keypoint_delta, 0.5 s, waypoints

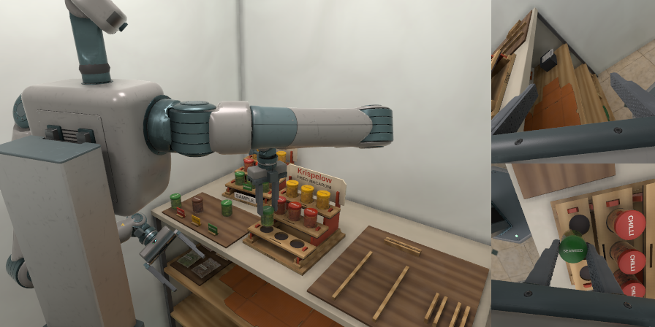R 62 589 1002, 0 100 0, 89 0 45, 47. L -216 760 890, 77 44 -47, -64 50 -58, 128. Base. Camera 1629, -1 38 92, 100 2 0

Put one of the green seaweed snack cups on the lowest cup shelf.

R555492464502499548500499449 L500500500500500500500500500 B500500500
